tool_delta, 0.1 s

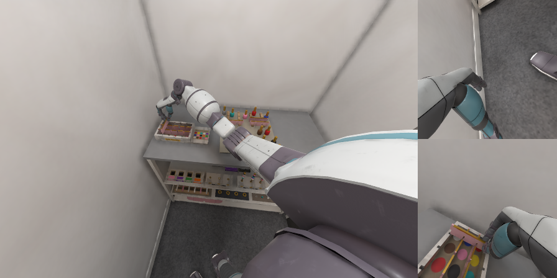R -278 596 707, -9 99 -5, -99 -8 15, 0, tips 21 48 153, 30 67 155, 5 69 155. L -334 1269 -234, 4 84 -54, 37 -51 -78, 119, tips 22 14 152, 30 -130 154, 6 -130 154. Base. Head -32 49. Camera 1541, 0 75 66, 100 0 0

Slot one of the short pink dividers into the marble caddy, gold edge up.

R500500503500499500499t500507498i500494498m500498499 L500500500i500500500m500500500 B500500500 E500500
